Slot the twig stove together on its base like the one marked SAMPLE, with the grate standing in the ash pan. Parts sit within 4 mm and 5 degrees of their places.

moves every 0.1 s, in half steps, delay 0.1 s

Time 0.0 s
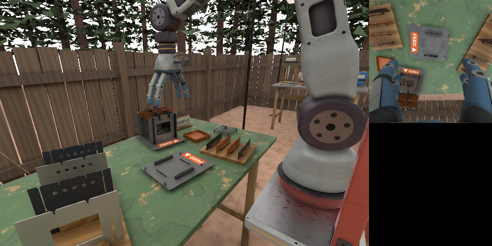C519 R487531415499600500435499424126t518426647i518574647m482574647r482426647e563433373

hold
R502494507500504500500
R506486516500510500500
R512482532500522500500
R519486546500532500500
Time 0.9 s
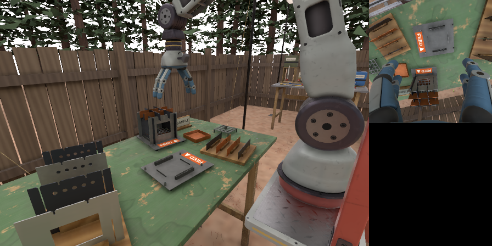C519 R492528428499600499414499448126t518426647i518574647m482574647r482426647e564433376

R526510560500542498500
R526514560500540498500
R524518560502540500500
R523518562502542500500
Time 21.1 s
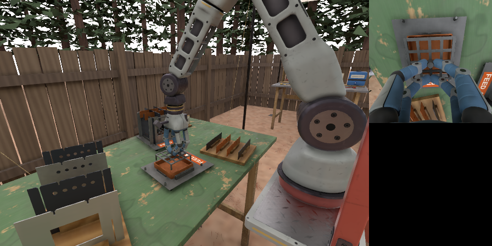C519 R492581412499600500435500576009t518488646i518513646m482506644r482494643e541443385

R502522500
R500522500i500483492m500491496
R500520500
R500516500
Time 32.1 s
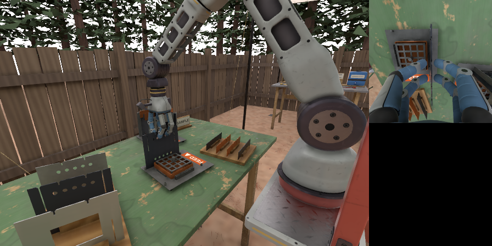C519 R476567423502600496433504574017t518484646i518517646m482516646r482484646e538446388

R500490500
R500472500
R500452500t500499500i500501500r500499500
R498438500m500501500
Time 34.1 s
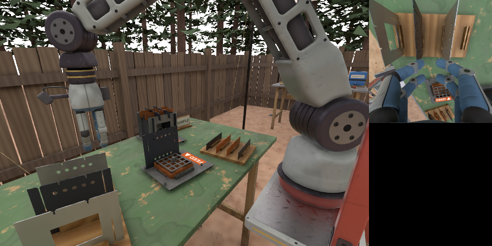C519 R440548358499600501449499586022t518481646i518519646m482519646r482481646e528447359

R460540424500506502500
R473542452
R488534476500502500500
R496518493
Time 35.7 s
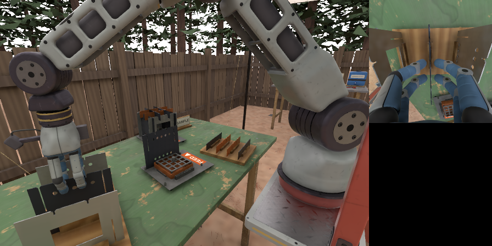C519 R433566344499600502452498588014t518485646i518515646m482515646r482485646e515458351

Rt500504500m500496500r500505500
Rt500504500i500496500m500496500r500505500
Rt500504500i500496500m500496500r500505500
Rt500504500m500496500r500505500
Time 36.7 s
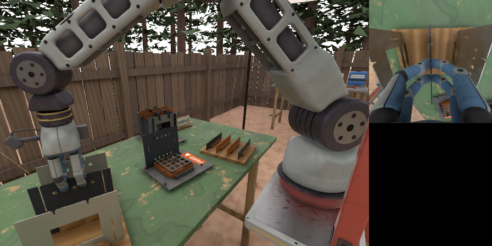C519 R433566344499600502452498588000t518494646i518508646m482508646r482494646e515458351

R500440500t500524485
R505434503
R522438518498498500500
R543450536498496500500
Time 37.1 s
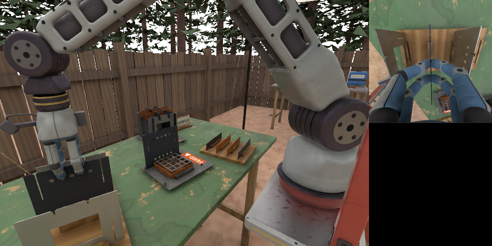C519 R433556344499600502452498588000t518495645i518507645m482507646r482495646e519455352

R562466555498494500500
R576476565499492498500
R583482571499492498500
R583486571499492498500
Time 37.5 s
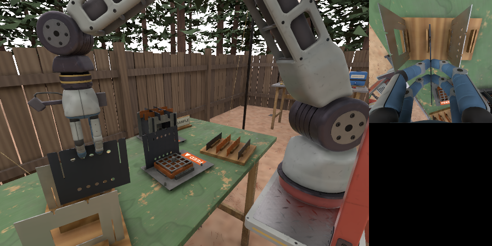C519 R445549354499600500449499586000t518495645i518507645m482507646r482495646e530446357

R585490571499492498500
R585496571499492498500
R585498571499490498500
R585500571499490498500
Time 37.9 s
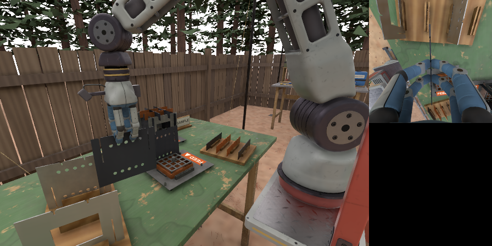C519 R462547368500600499444501583000t518495645i518507645m482507646r482495646e543439363

R585504571499492498500
R583508571499492498500
R584514569499492498500
R582520568499492498500
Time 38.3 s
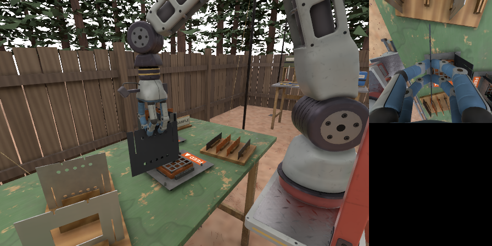C519 R479549383501600497439503579000t518495645i518507645m482507646r482495646e555434367

R576532565499492498500
R568540557499492498500
R548542539
R526536521500498498500
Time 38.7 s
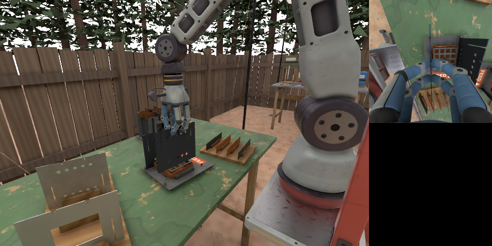C519 R495555396502600496434505575000t518495645i518507645m482507646r482495646e560433370

R508522508
hold
hold
hold
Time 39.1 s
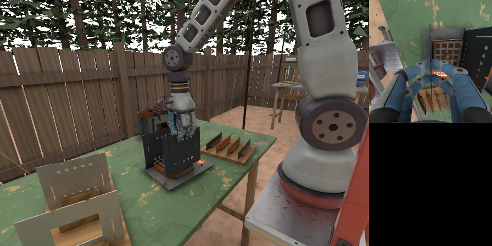C519 R498560399503600496434505575000t518495645i518507645m482507646r482495646e559434372

R498508500
R499520498499500498500
R500524498
R500518500
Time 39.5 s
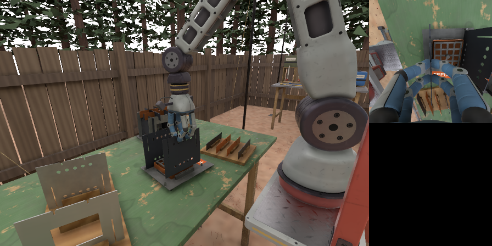C519 R498562398504600496434506575000t518495645i518507645m482507646r482495646e557434373

R500516500
R500516500
R500512500
R500508500
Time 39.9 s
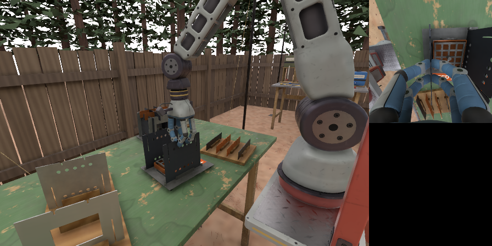C519 R498567398504600496434506575000t518495645i518507645m482507646r482495646e554436374

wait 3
Rt500512493i500481490m500481489r500519489
Rt499500500i500499500m500499500r500501500
Rt500499500i500501500m500501500r500499500
hold
Rt500500499i500500499m500500499r500500499
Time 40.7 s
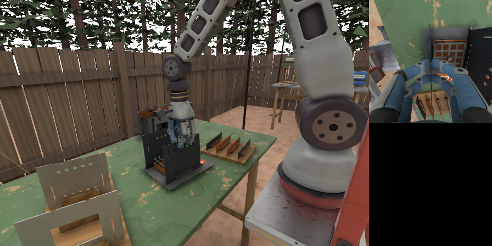C519 R498567398504600496434506575000t518493646i518509646m482509646r482493646e553436375

Rt500499499i500500499m500500499r500500499
Rt500495500i500504500m500504500r500495500
Rt500489500i500510500m500510500r500488500
Rt500490501i500511501m500510501
R500498500t500494501i500506501m500506501r500492501
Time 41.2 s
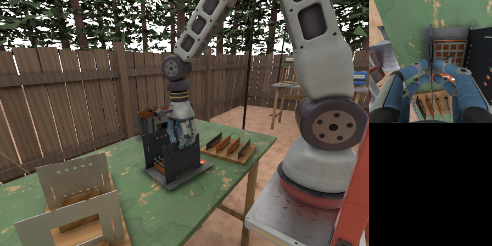C519 R498568398504600496434506575013t518486645i518514645m482514646r482487646e553436375

R500482500r500497501
R500462500t500499500i500500501m500501500
R500446500t500499500
R496440499
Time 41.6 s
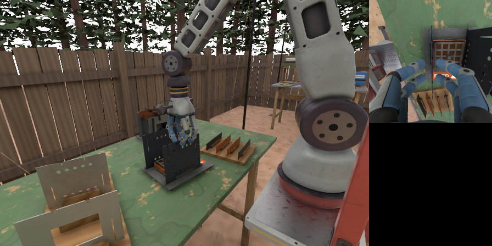C519 R498563398504600496434506575021t518482646i518519647m482518647r482481647e556435374

R476450490500502500500
R450466479500504500500
R420482467502506500500
R401486458503508503500
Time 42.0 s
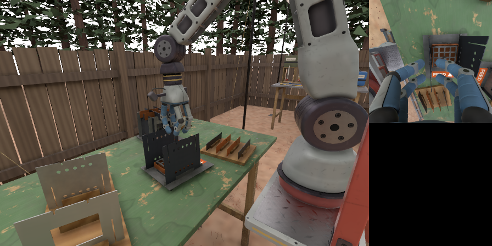C519 R491554395504600496435506576021t518481646i518519647m482519646r482481647e559434371

R392490454503510503500
R390490453503510503500
R390494453501510502500
R390496453501510502500
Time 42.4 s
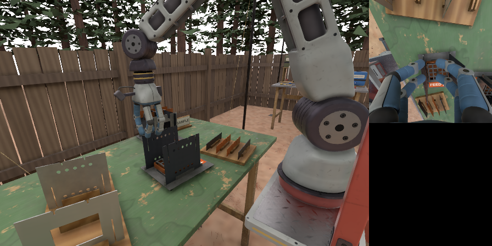C519 R470551386503600498440503580021t518481646i518519647m482519646r482481647e547438370

R390500453501510502500
R390500453503508505500
R390504453503508505500
R393506452503510505500
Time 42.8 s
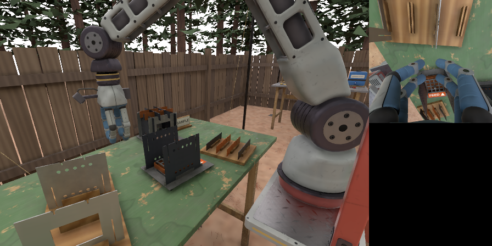C519 R447551377501600500446501584021t518481646i518519647m482519646r482481647e532445367

R394514454503510503500
R397516457503508505500
R420526467501506502500
R448528476501504502500
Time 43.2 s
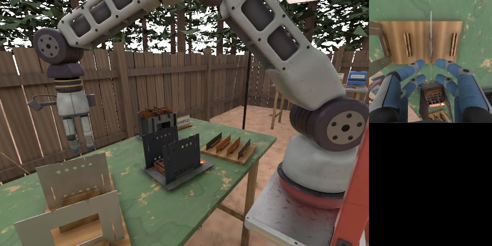C519 R426554368499600502451498587021t518481646i518519647m482519646r482481647e516457363

R474520489
R491508496500502502500
hold
hold
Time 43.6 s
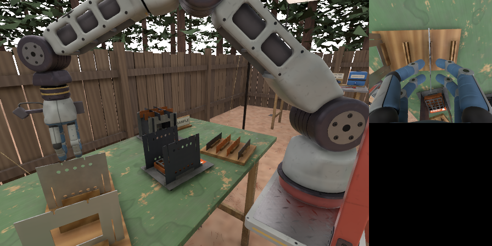C519 R421557365499600502453498588021t518481646i518519647m482519646r482481647e510463361

R500510502
R500520502
R500536500
R500542500t500501501i500497500m500499501r500502500
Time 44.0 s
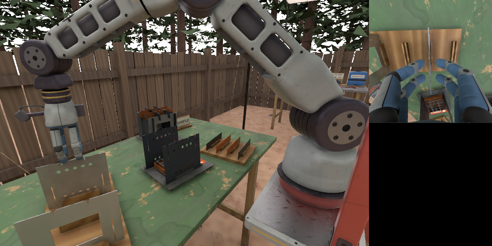C519 R421560366498600502453498588021t518481646i518519647m482519646r482481647e509463362

R500538500t500504501i500494500m500496501r500506500
R502522500m500495500
R500508500t500506500i500494500m500494500r500506500
Rt500506500i500494500m500493500r500506500
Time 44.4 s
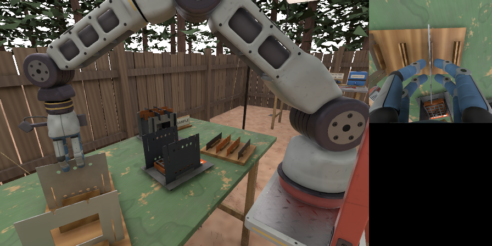C519 R421566366498600502453498588013t518485647i518514647m482516647r482486647e508465362

Rt500506500i500494500m500494500r500506500
Rt500506500i500494500m500494500r500506500
Rt500506499i500494499m500493499r500506499
Rt500504498i500494497m500494497r500506497
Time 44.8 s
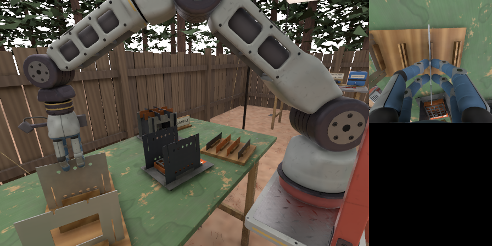C519 R421566366498600502453498588000t518492647i518508647m482509647r482492647e507465362

Rt500513493i500480489m500481490r500519490
Rt500522486i500468478m500469479r500531479
Rt500526483i500463473m500464474r500536473
Rt500525484i500464474m500465475r500535475
Rm500466476
hold
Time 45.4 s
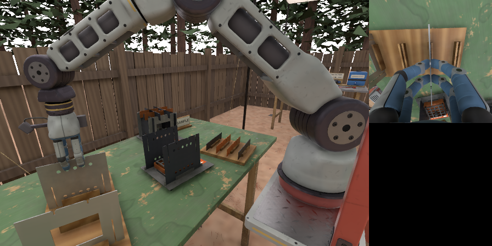C519 R421566366498600502453498588000t518495646i518506646m482506645r482495645e507465362

R500496500
R500494500
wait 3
R500478500
R500458500
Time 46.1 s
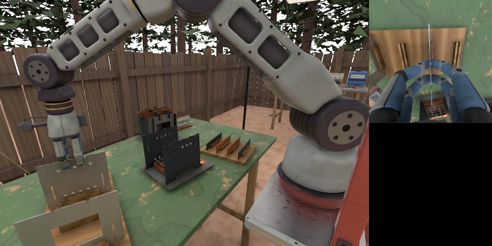C519 R421566366498600502453498588000t518495646i518506646m482506645r482495645e507465362

R500438500
R504438501500502500500
R516438508500510500500
R530442518500522500500
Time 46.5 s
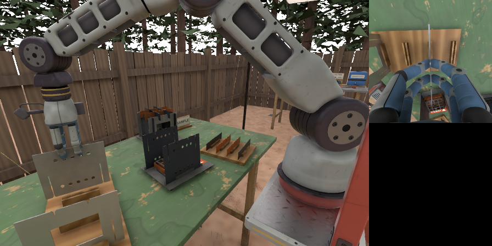C519 R421556366498600502453498588000t518495646i518506646m482506645r482495645e510462362

R544446528500530500500
R552446532498536500500
R556446533498538500500
R555448535500540500500
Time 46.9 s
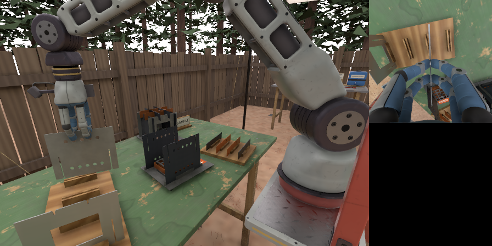C519 R429545371498600502471498596000t518495646i518506646m482506645r482495645e519454364

R556452533500540500500
R556454533500540500500
R558456533500540500500
R557458535500538500500
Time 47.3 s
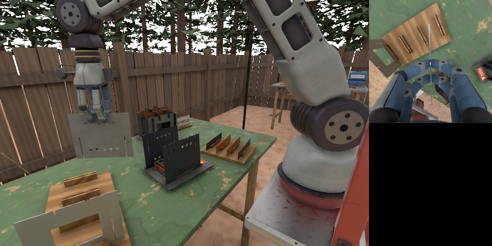C519 R440535377498600501499499600000t518495645i518506646m482506645r482495645e530446366

R555460535498538500500
R556462533498538500500
R556464533500540500500
R556466533500540498500
